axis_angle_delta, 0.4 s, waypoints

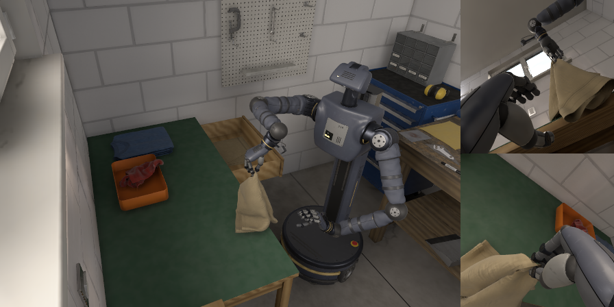R 632 -53 419, 1 0 -100, 89 -45 1, 0, tips 13 39 124, 22 51 126, 1 50 127, -12 47 121, -28 49 109. L 456 111 140, 87 -49 -3, -3 1 -100, 66, tips 15 -7 125, 21 -87 125, 4 -88 125, -13 -88 121, -28 -90 109. Base. Camera 1446 766 1333, -52 -63 -58, -77 63 1

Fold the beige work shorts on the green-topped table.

right position: -3.0 1.1 0.6; rotation: 0.10 0.27 -0.96 0.6; thumb: 0.6 3.2 -1.6; index: -0.3 -2.0 -0.9; middle: 0.3 -1.1 -0.7; ring: 0.0 0.0 0.0; little: 0.0 0.0 0.0
left position: -0.6 0.3 -0.1; gripper: 6.6; thumb: 0.0 0.1 0.0; index: 0.0 0.0 0.0; middle: 0.0 0.0 0.0; ring: 0.0 0.0 0.0; little: 0.0 0.0 0.0
base: 0.0 0.0 0.0
